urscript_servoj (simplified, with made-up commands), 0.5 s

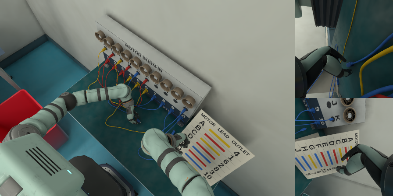R joints 137 59 -118 126 -138 102 -132, 464 -218 302, -2 -57 -82, 100 -3 0, 12, tips 13 22 104, 13 57 105, 6 36 62. L joints 52 35 -45 71 129 -87 -106, 509 80 21, 33 -47 -82, 82 57 0, 16, tips 13 -19 104, 13 -59 105, 6 -37 62. Torso joints 228. Base. Camera 226 -191 1075, 36 27 -89, 66 -75 4
right: servoj([2.3879, 1.0357, -2.0677, 2.2076, -2.4152, 1.7755, -2.2961])
right: rq_move(217)
right: set_thumb([0.013, 0.022, 0.104])
right: set_index([0.013, 0.057, 0.105])
right: set_middle([0.006, 0.036, 0.062])
left: servoj([0.9034, 0.6060, -0.7936, 1.2364, 2.2452, -1.5267, -1.8478])
left: rq_move(203)
left: set_thumb([0.013, -0.019, 0.104])
left: set_index([0.013, -0.059, 0.105])
left: set_middle([0.006, -0.037, 0.062])
set_torso([0.228])
set_base([0.000, 0.000, 0.0000])

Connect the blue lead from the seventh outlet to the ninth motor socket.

right: rq_move(215)
right: set_thumb([0.012, 0.022, 0.104])
right: set_middle([0.006, 0.037, 0.062])
left: servoj([0.9460, 0.5638, -0.8096, 1.1278, 2.3120, -1.6473, -1.9246])
left: rq_move(204)
left: set_thumb([0.012, -0.018, 0.104])
set_base([0.000, 0.000, -0.0001])
